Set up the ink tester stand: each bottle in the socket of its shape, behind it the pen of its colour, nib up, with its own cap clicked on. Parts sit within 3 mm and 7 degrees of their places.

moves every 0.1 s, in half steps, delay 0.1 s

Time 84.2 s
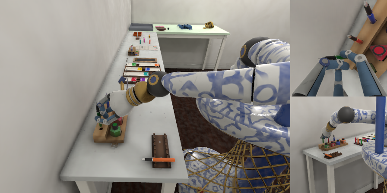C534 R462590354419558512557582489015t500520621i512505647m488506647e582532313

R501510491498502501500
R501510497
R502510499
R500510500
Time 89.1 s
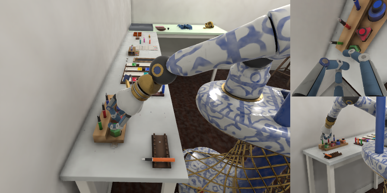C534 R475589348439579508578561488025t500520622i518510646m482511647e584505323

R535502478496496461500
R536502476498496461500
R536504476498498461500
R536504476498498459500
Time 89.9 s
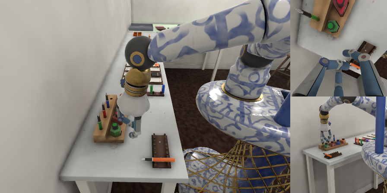C534 R492590338489599504599511491025t500520622i518510646m482511647e576506325

R536506476496496459500e465548494
R536508476496498459500e463552495
R536510474496496459500e461554497
R536514476494496460500e461562497
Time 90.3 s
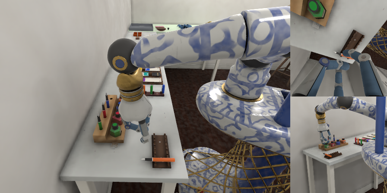C534 R500591333517599502598483493025t500520622i518510646m482511647e569515324

R535520477494496460500e460570500
R531526478494498462500e461576502
R526534483496498461500e459580509
R524542488496496466500e462566514
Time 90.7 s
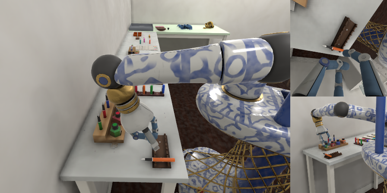C534 R508594328543590501590457496025t500520622i518510646m482511647e562528324

R513542496495496477500e471550513
R506534498e485530507
R503520501e498514501
Re502504499
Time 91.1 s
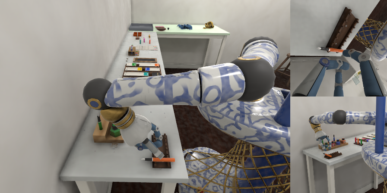C534 R512601327557582501582443499025t500520622i518510646m482511647e556539326

R498500501
hold
hold
hold
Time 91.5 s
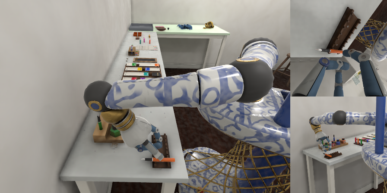C534 R512602327557582500582443499025t500520622i518510646m482511647e556540326

hold
hold
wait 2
R501514497492502502500
R502526493486502502500e499486503
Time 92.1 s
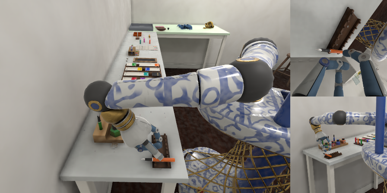C534 R512602327557582500582443499025t500520622i518510646m482511647e556540326

R505534494484500503500e495476506
R503532497486500502500e494476508
R501526497492500502500
R499516498
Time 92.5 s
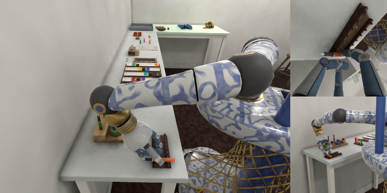C534 R512609326556582492583444504025t500520622i518510646m482511647e555536327

R500510500
hold
hold
hold
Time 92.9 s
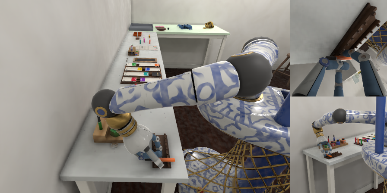C534 R512611326556583491583444505025t500520622i518510646m482511647e555537327

Ri494497500m506496500
hold
hold
hold
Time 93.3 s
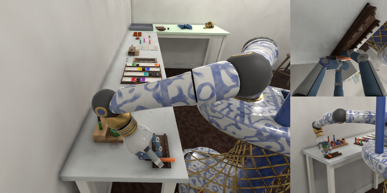C534 R512611326556583491583445505020t500520622i515508647m485508647e555537327

hold
Ri498499500m502500500
Ri496498500m503499500
Ri495497499m505499499
Ri495497499
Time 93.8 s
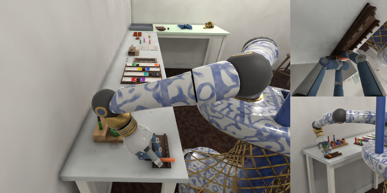C534 R512611326556583491583445505017t500520622i513507647m487507647e555537327

Ri495498498m506499498
Ri495498497m506499497
Ri495499496
R500498500i496500496m506500496
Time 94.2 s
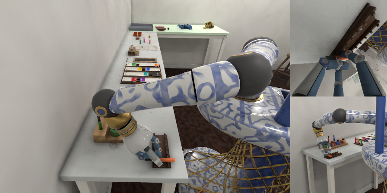C534 R512611326556583491583445505015t500520622i512506647m488507647e555537327

R500482500
R501464502499500503500e504470501
R496446508499500511500e517440501
R491436518500500521500e532432494
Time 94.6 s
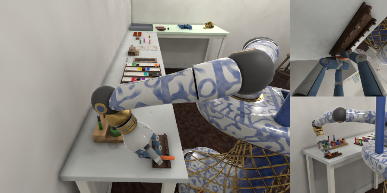C534 R512608326555583491583445505015t500520622i513506646m489507645e555534327

R485434532501500531500
R478442545503500535500
R473452553503498537500
R470460558503498537500e536478487
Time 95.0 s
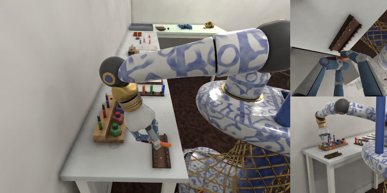C534 R509595331538592490593463504016t500520621i513506645m489507645e563520325

R470466558503500535500
R473472553503500530500
R477480541503500522500
R484486528
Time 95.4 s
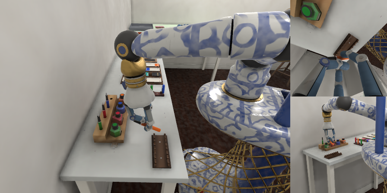C534 R502588343514599491599486504016t500520622i513506645m489507645e569515324

R492494515501500504500
R497498505
hold
hold
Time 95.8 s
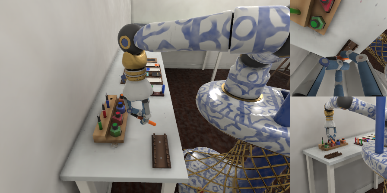C534 R500587347509599491600491504016t500520622i513506645m489507645e569514324

R492484515501500504500
R482470531501500510500
R471476549500500519500e496490508
R467490561501498529500e499496503
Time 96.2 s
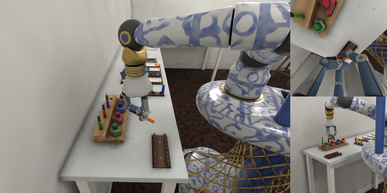C534 R498584350506599492600495504016t500520622i513506645m489507645e569512325

R463498568503498535500e501494502
R462498571501500537500e497492505
R460500571501500535500e492492509
R462500571501500535500e487492512
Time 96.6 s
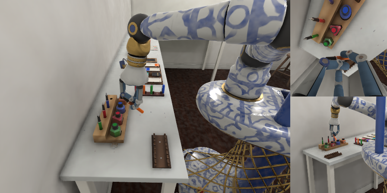C534 R489583363483598491598517505016t500520622i513506645m489507645e568511326

R462500571501500537500e484492516
R462502571501500537500e478496517
R462502571501500537500e472500519
R460502571501500537500e467504521
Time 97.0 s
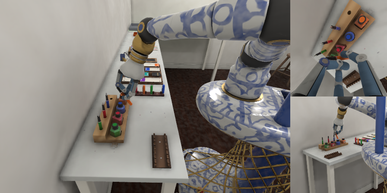C534 R480583377459591491591541505016t500520622i513506645m489507645e564509330

R462502571501500537500e462508525
R462504571501500535500e454518527
R460508571501500537500e447528531
R461516569501500537500e443538533
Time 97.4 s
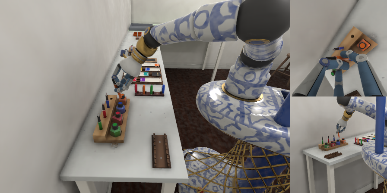C534 R471583391437577491577563506016t500520622i513506645m489507645e556511335

R466526559500500534500e443550533
R475534546500500527500e452554526
R488536527501500516500e467546517
R497530511
